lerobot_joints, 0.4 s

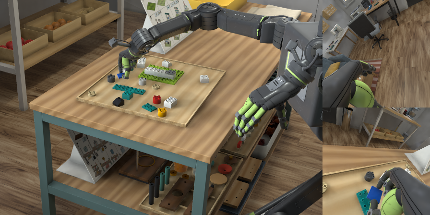R joints 89 49 -98 74 -126 87 -65, 594 -438 57, 15 2 -99, 13 -99 0, 16, tips 18 25 107, 18 67 108, 6 45 63, -11 42 56, -22 42 51. L joints 15 99 22 124 97 -85 38, 357 355 293, 0 0 -100, -100 0 0, 96, tips 15 12 123, 21 -106 124, 4 -106 125, -13 -107 122, -28 -104 102. Torso joints 321. Base. Camera 817 1325 912, -19 -85 -49, -98 19 4
{"right_j1.pos": 89.0, "right_j2.pos": 48.8, "right_j3.pos": -98.1, "right_j4.pos": 74.0, "right_j5.pos": -126.0, "right_j6.pos": 86.7, "right_j7.pos": -65.4, "right_grip.pos": 17, "right_thumb_x.pos": 17.6, "right_thumb_y.pos": 25.3, "right_thumb_z.pos": 106.7, "right_index_x.pos": 17.6, "right_index_y.pos": 67.4, "right_index_z.pos": 107.6, "right_middle_x.pos": 6.3, "right_middle_y.pos": 45.2, "right_middle_z.pos": 62.9, "right_ring_x.pos": -10.5, "right_ring_y.pos": 42.2, "right_ring_z.pos": 55.9, "right_little_x.pos": -22.2, "right_little_y.pos": 42.1, "right_little_z.pos": 50.6, "left_j1.pos": 15.1, "left_j2.pos": 99.4, "left_j3.pos": 21.9, "left_j4.pos": 124.1, "left_j5.pos": 97.1, "left_j6.pos": -84.8, "left_j7.pos": 37.5, "left_grip.pos": 100, "left_thumb_x.pos": 15.0, "left_thumb_y.pos": 12.0, "left_thumb_z.pos": 123.1, "left_index_x.pos": 21.1, "left_index_y.pos": -105.6, "left_index_z.pos": 124.2, "left_middle_x.pos": 4.0, "left_middle_y.pos": -106.2, "left_middle_z.pos": 125.3, "left_ring_x.pos": -12.6, "left_ring_y.pos": -106.9, "left_ring_z.pos": 121.5, "left_little_x.pos": -28.2, "left_little_y.pos": -104.3, "left_little_z.pos": 102.2, "t1.pos": 320.8, "forward.pos": 0.0, "left.pos": 0.0, "turn_left.pos": 0.0}

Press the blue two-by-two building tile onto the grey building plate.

{"right_j1.pos": 88.3, "right_j2.pos": 58.2, "right_j3.pos": -97.3, "right_j4.pos": 86.7, "right_j5.pos": -125.5, "right_j6.pos": 96.8, "right_j7.pos": -48.6, "right_grip.pos": 0, "right_thumb_x.pos": 17.7, "right_thumb_y.pos": 29.0, "right_thumb_z.pos": 105.1, "right_index_x.pos": 18.3, "right_index_y.pos": 62.6, "right_index_z.pos": 105.9, "right_middle_x.pos": 6.3, "right_middle_y.pos": 44.6, "right_middle_z.pos": 62.8, "right_ring_x.pos": -10.7, "right_ring_y.pos": 42.4, "right_ring_z.pos": 55.8, "right_little_x.pos": -21.8, "right_little_y.pos": 42.1, "right_little_z.pos": 50.5, "left_j1.pos": 15.0, "left_j2.pos": 99.6, "left_j3.pos": 21.9, "left_j4.pos": 124.1, "left_j5.pos": 97.1, "left_j6.pos": -84.6, "left_j7.pos": 37.5, "left_grip.pos": 100, "left_thumb_x.pos": 15.0, "left_thumb_y.pos": 12.0, "left_thumb_z.pos": 123.1, "left_index_x.pos": 21.1, "left_index_y.pos": -105.6, "left_index_z.pos": 124.2, "left_middle_x.pos": 4.0, "left_middle_y.pos": -106.2, "left_middle_z.pos": 125.3, "left_ring_x.pos": -12.6, "left_ring_y.pos": -106.9, "left_ring_z.pos": 121.5, "left_little_x.pos": -28.2, "left_little_y.pos": -104.3, "left_little_z.pos": 102.2, "t1.pos": 320.8, "forward.pos": 0.0, "left.pos": 0.0, "turn_left.pos": 0.0}
